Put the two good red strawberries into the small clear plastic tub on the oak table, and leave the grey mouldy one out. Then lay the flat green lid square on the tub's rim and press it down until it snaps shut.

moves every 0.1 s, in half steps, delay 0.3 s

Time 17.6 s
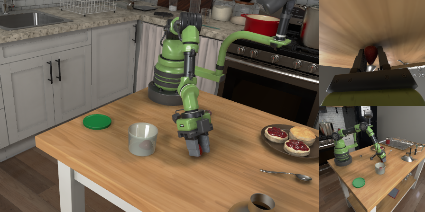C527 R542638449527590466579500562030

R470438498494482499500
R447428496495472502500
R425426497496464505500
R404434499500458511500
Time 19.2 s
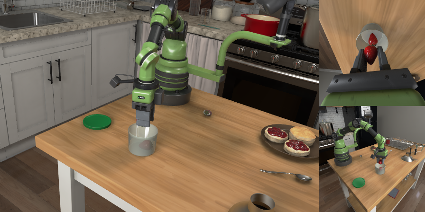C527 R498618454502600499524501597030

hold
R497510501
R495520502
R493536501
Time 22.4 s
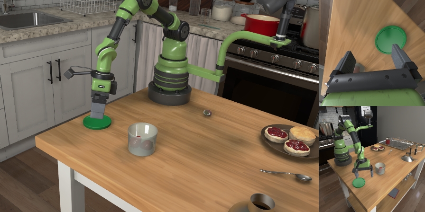C527 R457625480487598484481513597094

hold
R496504505
hold
hold
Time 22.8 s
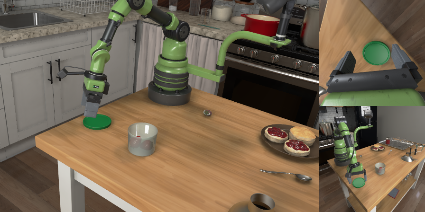C527 R452629487483597483471512595094

hold
R498510499505500493500
R495520498512500488500
R493532495520500480500
R493536495521498477500
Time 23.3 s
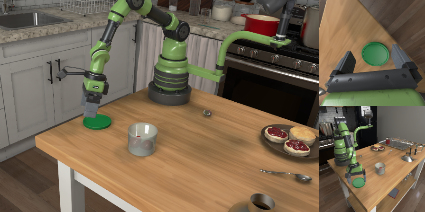C527 R452629487483597483471511595094

R497538497521500477500
R500536500517500481500
R502532501512500488500
R504526502
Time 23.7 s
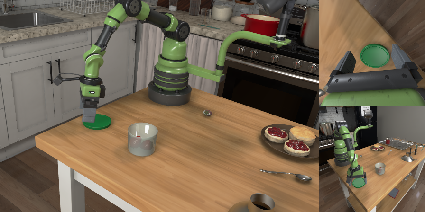C527 R451634486493600493472504596094

R502518501
hold
R500504500
R500502500
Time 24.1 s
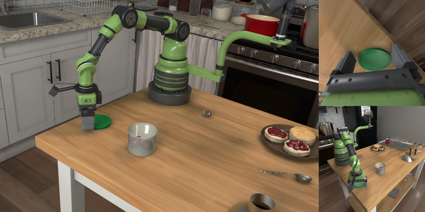C527 R451639486500600500472500596094

R500502500500500500497
hold
R500500500500500500497
hold
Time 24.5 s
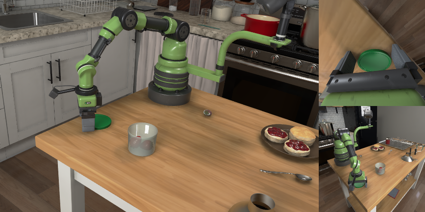C527 R451640486500600500472500596094

R500500500500500500497
hold
R500500500
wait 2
R504484495500502500500
R508468486
R521450468499502497500
R536438448500500496500
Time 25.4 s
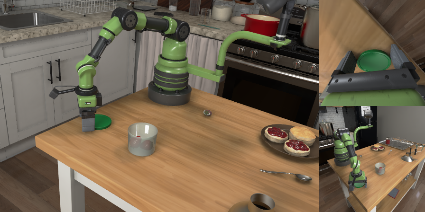C527 R451640486500600500472500596089

R553434429501500494500
R565434417501498492500
R576440413501498492500
R584446413501496492500
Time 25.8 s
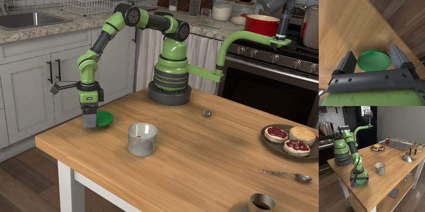C527 R455632481502600500473500596089

R593454414500496491500
R595460418500496489500
R597472425503498488500
R593484434503500488500
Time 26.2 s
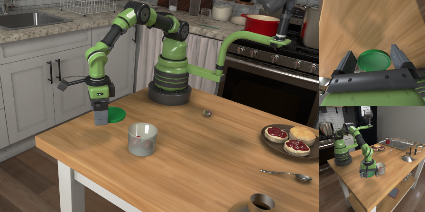C527 R468622466506600501471500596089

R576500451504502491500
R554512467504504491500
R531514483
hold
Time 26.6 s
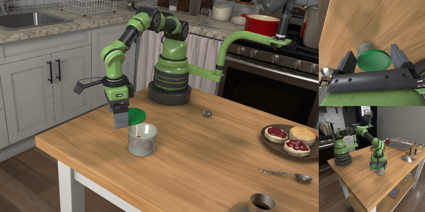C527 R483617454512599503470501596089

hold
hold
hold
R498512499
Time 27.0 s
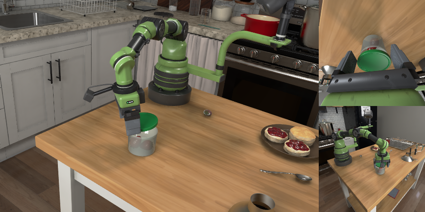C527 R489619451515599505472500596089

R496522500
R496528500
R497524501
R502514501
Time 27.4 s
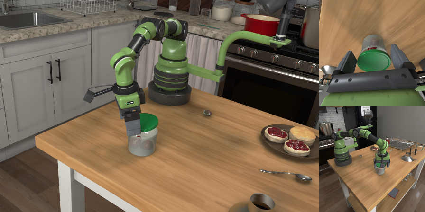C527 R489621451515599504472500596089

R506506501
R508502501
R508500501
R505500502498500504500
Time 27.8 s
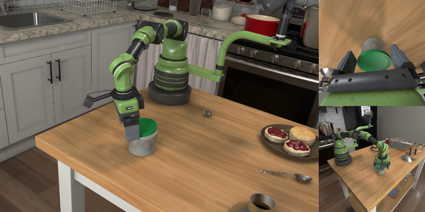C527 R489624451515599504472500596089

R504500502497500507500
R504502502497500512500
R504502500496498514500
R504502500496498514500
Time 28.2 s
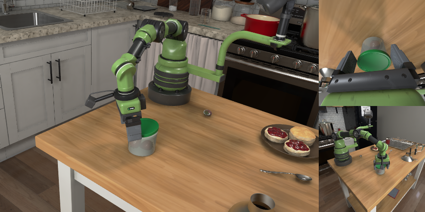C527 R490624452513599504472500596089

R504502502496500514500
R502502501496500514500
R502502501497500512500
hold
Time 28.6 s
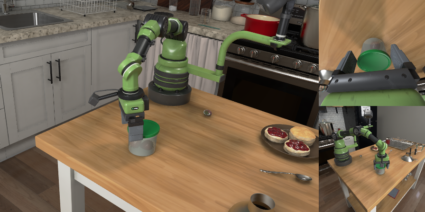C527 R490624452506600501471500596089

R502500501498500504506
hold
hold
hold
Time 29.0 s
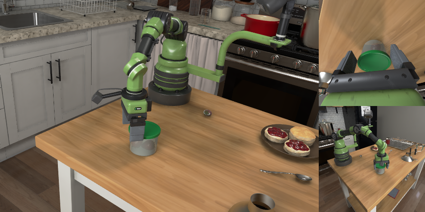C527 R491624452501600500472500596088

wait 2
R500494500
R500486500
R502478501
R505478502
R515482505
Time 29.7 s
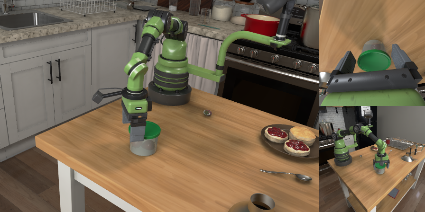C527 R491624452500600500472500596094

R527488508
R537496510
R542500510500500500480
R535504509
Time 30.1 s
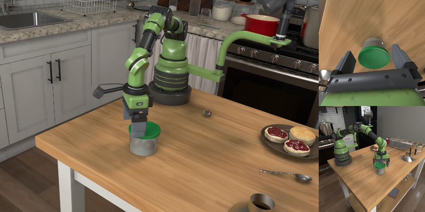C527 R492621452500600500472500596094

R525506507
R514510504
R505514502
R502516501
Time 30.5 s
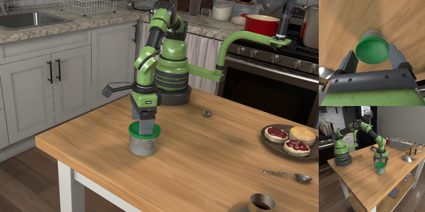C527 R498621454500600500472501596074

R500518500
R500516500
R500520500
R500522500
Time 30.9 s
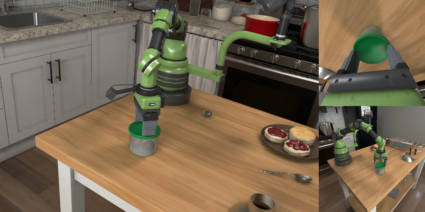C527 R499623454500600500472501596074

R500524500500500500500
R500526500
hold
hold
hold
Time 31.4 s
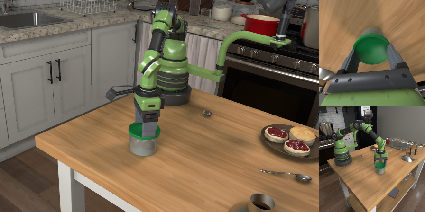C527 R499623454500600500472500596074

R500510500
R500492500
R500466504490500502500
R501436507480498506520
R504418515463498510500
R506416522454500510500
R506430522454502510500
R503446517462502507500
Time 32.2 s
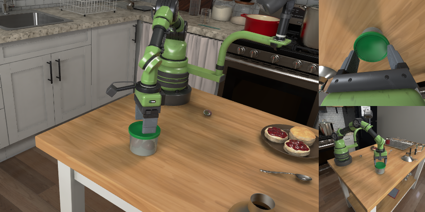C527 R499617455498600493471506596092

R502468510
R502486505490500502500
hold
hold
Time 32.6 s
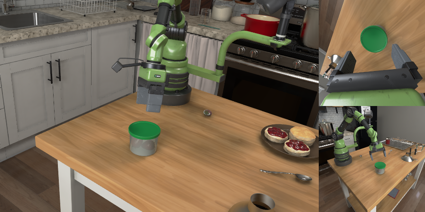C527 R500606458493595469471528592094

R500500500
hold
hold
hold
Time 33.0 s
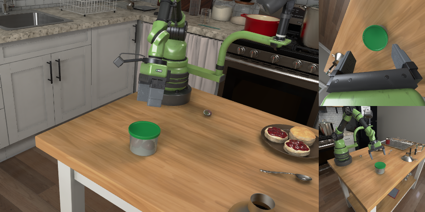C527 R500605459492594467471530591094

hold
hold
hold
hold
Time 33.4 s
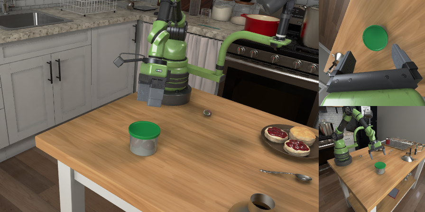C527 R500604459492594467471530591094

hold
hold
hold
hold
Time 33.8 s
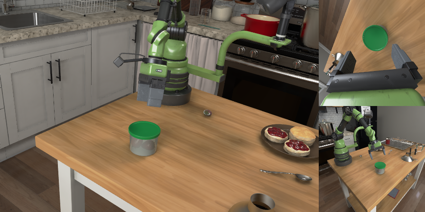C527 R500604459492594467471530591094

done
